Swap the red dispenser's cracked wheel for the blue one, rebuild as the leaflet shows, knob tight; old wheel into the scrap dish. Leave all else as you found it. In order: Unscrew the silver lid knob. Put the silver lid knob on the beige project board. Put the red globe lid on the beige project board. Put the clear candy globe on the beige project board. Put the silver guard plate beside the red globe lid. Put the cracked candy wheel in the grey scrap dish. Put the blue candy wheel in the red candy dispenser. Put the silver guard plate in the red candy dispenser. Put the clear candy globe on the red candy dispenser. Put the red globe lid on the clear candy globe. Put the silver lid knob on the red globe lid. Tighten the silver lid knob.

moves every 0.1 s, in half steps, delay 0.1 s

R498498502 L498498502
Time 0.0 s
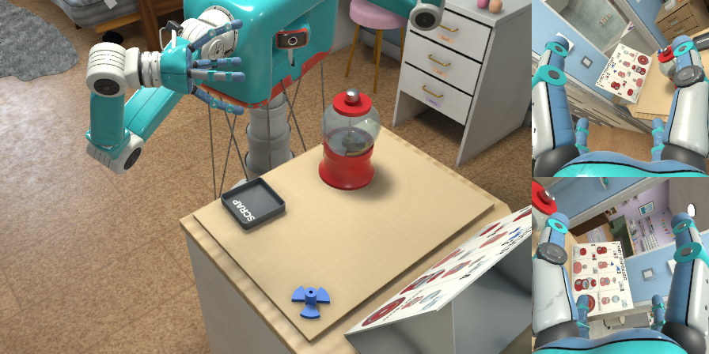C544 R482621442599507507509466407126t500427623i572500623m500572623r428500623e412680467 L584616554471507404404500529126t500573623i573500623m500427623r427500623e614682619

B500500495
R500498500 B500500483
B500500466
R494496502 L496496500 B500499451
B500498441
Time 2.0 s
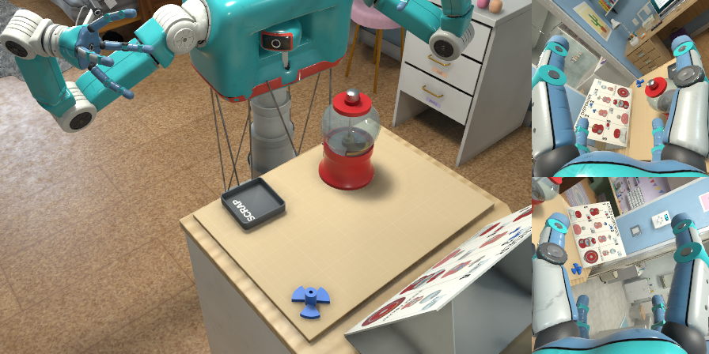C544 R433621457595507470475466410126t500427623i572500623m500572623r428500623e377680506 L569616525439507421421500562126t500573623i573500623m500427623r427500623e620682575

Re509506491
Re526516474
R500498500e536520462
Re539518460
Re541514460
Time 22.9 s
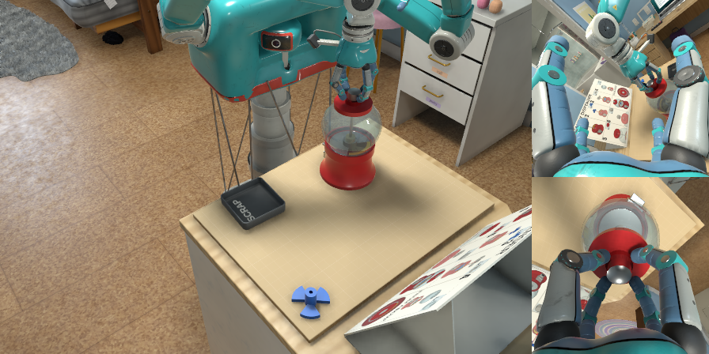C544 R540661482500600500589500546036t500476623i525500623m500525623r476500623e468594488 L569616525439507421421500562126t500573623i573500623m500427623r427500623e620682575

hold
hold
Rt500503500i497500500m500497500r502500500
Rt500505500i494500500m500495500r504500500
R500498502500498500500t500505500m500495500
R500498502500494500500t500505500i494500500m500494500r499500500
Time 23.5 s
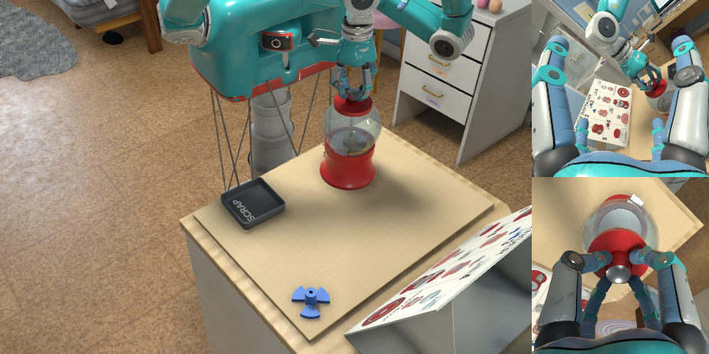C544 R540661482500600500589500546030t500479623i522500624m500522623r477500623e468594488 L569616525439507421421500562126t500573623i573500623m500427623r427500623e620682575

R498498502500484500500t500505500i494500500m500494500r499500500
R498496502500470500500t500503500i494500500m500494500
R498496502500440502500t500500499i494500500m500499500
R500498502498412502500i494500499m500500499
R500498500498400500500t500507497i493500496m500490495r508500497
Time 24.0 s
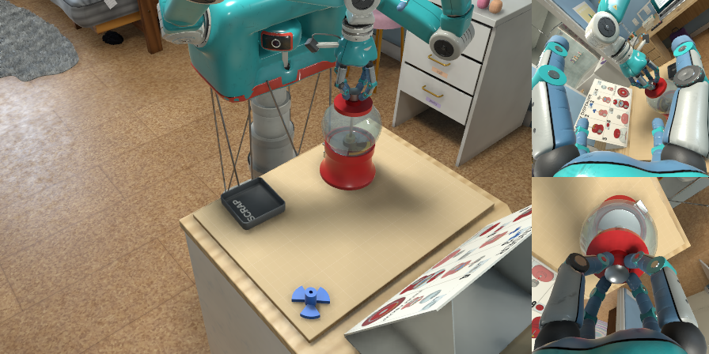C544 R540661482499600500567500574024t500481624i515500624m500518624r475500623e467596486 L569616525439507421421500562126t500573623i573500623m500427623r427500623e620682575

R500498500498398500500t500516493i483500490m500480489r519500492
R500498500498398502500t500523488i475500482m500472482r527500485
R502496502498398502500t500524487i473500481m500472482r527500485e501518488
R502494502500398502500i474500482m500474483
R504494504500396500500t500522488
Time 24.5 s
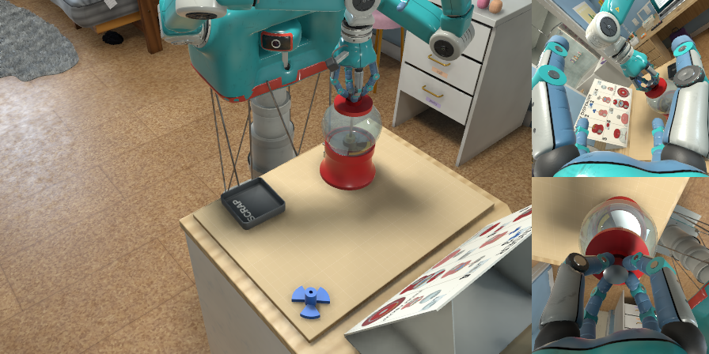C544 R539661481500600500477500597019t500482623i513500622m500514622r478500622e466602481 L569616524439507421421500562126t500573623i573500623m500427623r427500623e620682575

R504494506500396500500i475499483
R502494506498398502500
R502494506498398502500
R502494508500396502500e502514492
R501494510500396502500
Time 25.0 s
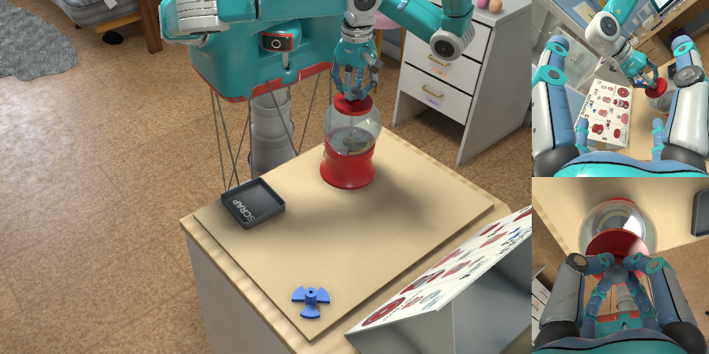C544 R539661481500600499407500536019t500482623i512500622m500514622r478500622e466608477 L569616524439507421421500562126t500573623i573500623m500427623r427500623e620682575

R501496510500398502500t500522487i475499483m500475484r526499486
R500496508500398502500i475498483r526499486
R498496508500396502500i475498484r526498486
R498496508500396504500i475498484r526498486
R498496508498396504500i475498483r526498485
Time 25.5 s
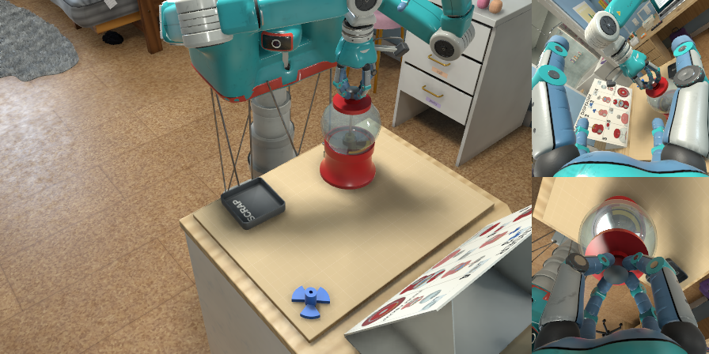C544 R540661481501600500418501443019t500482623i513500622m500514622r478500622e467613474 L569616524439507421421500562126t500573623i573500623m500427623r427500623e620682575

R498496508498396502500i475498483r526498485
R496498506500398502500i475498483r526498485e502510496
R496498506500398504500i475498483r526498485
R496498506498396504500i475498483m499474483r526498485
R496498506498396502500i475498483m499474483r526498485
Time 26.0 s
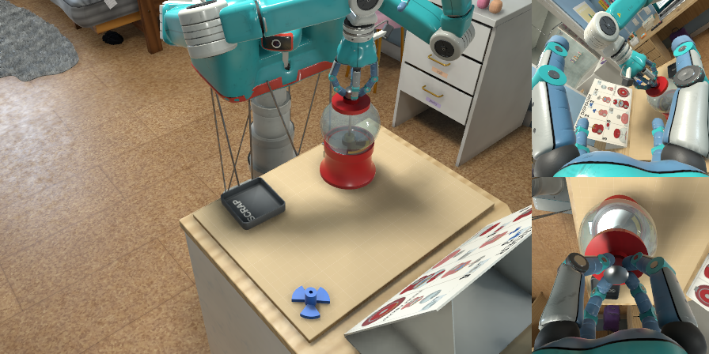C544 R540661481500600500500500400019t500482623i512500622m500514622r478500622e468617473 L569616525439507421421500562126t500573623i573500623m500427623r427500623e620682575

R494498506500398502500i475497483m499474483r526497485
R494498504498398502500i475497483m499474483r526497485
R494498504498398504500i475497483m499474483r526497485
R496498504498396504500i476497483m499474483r526497485
R496496502498404502500i476497484m499474484r527497486
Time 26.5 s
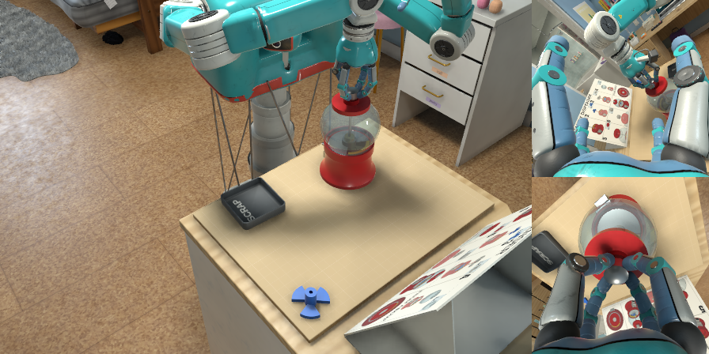C544 R540661482500600500583500444019t500482623i512500622m500514622r478500622e469621472 L569616525439507421421500562126t500573623i573500623m500427623r427500623e620682575

R494496500498440502500i476497484m499474484r527497486
Ri476497484m499474483r527497485
R494496502500498500500i476497484m499474483r527497485
Rt500522487i476497484m499474483r527497485
Ri476496484m499474483r527497485
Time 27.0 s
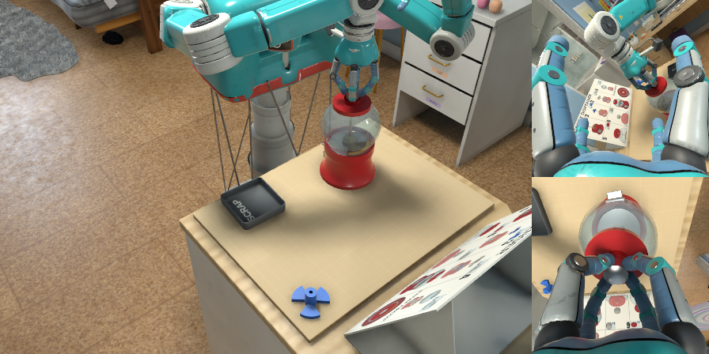C544 R540661482500600500597500478019t500482623i512500622m500514623r478500622e470623471 L569616525439507421421500562126t500573623i573500623m500427623r427500623e620682575

Rt500517491i481498489m499480488r521498490
Rt500506498i493499497m500493497r508499498
Rt500499500i501500500m500501500r499500500
R494496500500504500500t500498500i502500500m500502500r498500500
R494498500500506502500t500497499i502500499m500502499r497500499
R494498500500518502500t500495500i502500499m500501499r496500500
R496498500500534500500i509500499m500505498
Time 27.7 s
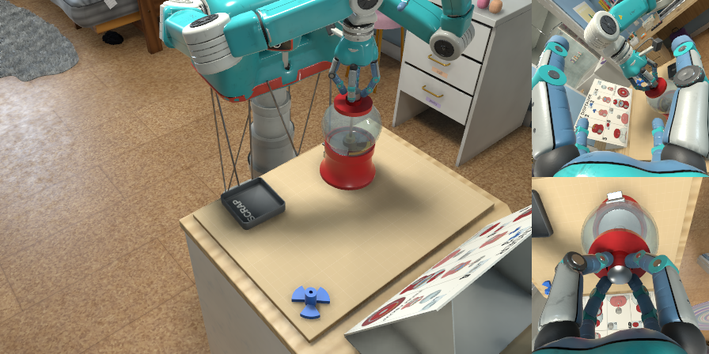C544 R540661482500600500597500475028t500479623i517500623m500521624r476500622e470623471 L569616525439507421421500562126t500573623i573500623m500427623r427500623e620682575

R498498500500562498500i510500500m500505499r499500501e494488502
R498498502500588498500t500498500m500504499r502500500
R498496502500600498500t500499500i503500501m500502500
R498496502500602498500m500500501r502500500
R500498502502604498500m500499500
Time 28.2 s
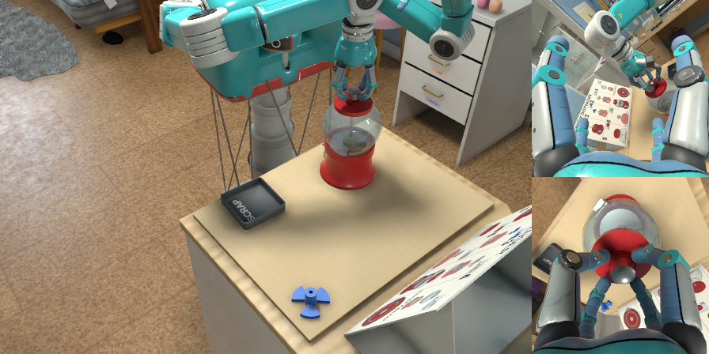C544 R540661482500600500556500417037t500475623i526500623m500526623r475500623e469621472 L569616525439507421421500562126t500573623i573500623m500427623r427500623e620682575

R500496502502602498500m500499500e496482506
R500496502500602498500
R500496502500602498500
R498498502502602498500
R498498500502602498500
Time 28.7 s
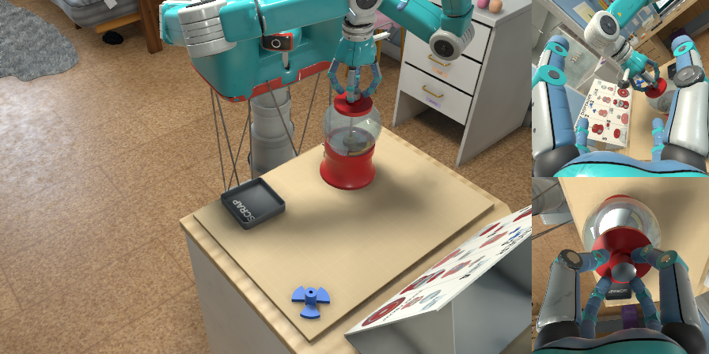C544 R540661482500600500463500407036t500475623i525500623m500525623r475500623e468616473 L569616525439507421421500562126t500573623i573500623m500427623r427500623e620682575

R498496502500602498500e495476510
R498496502500602498500
R500496502500602498500
R500498502502602498500
R500496502502602498500
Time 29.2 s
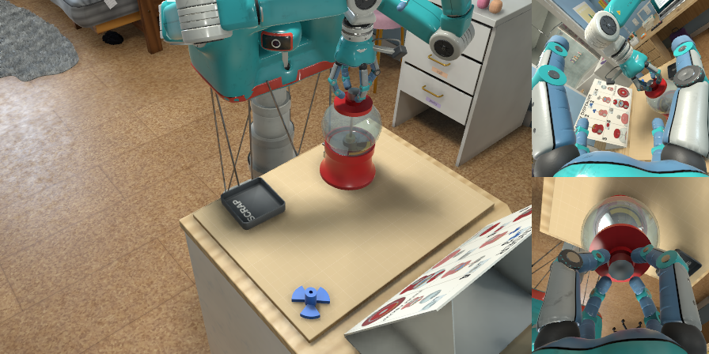C544 R540661482500600500403500478036t500475623i525500623m500525623r475500623e467611475 L569616525439507421421500562126t500573623i573500623m500427623r427500623e620682575

R498496502500602498500
R498496502500602498500e499476512
R498498502502602498500
R500498502502602498500
R500498502500602498500
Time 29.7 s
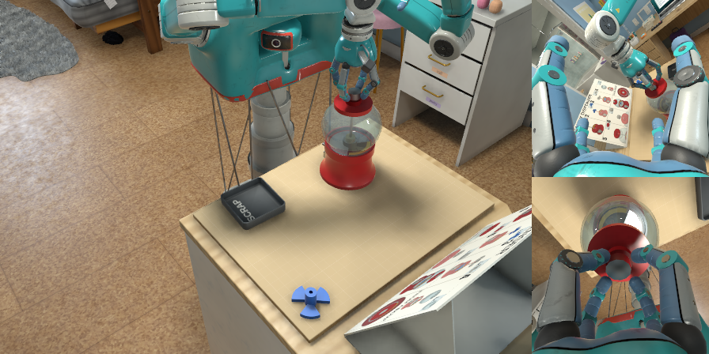C544 R540661482500600500426500568036t500475623i525500623m500525623r475500623e466606478 L569616525439507421421500562126t500573623i573500623m500427623r427500623e620682575

R500496502500602500500
R498496502502602498500e501476518
R498496502502602498500
R498496502500602498500
R500496502500602498500
